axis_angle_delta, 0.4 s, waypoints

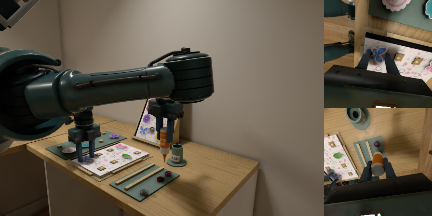R 434 -267 149, 1 0 -100, -1 -100 0, 30. L 332 37 22, -1 -1 -100, 100 -1 -1, 40. Base. Camera -149 -717 419, 76 61 -23, 63 -78 2

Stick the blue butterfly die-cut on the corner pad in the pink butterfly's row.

right position: 0.0 0.0 0.0; rotation: 0.84 0.52 -0.16 0.1; gripper: 2.5
left position: 0.0 0.2 0.5; rotation: 0.40 -0.28 -0.87 0.6; gripper: 6.8
base: 0.0 0.0 0.0
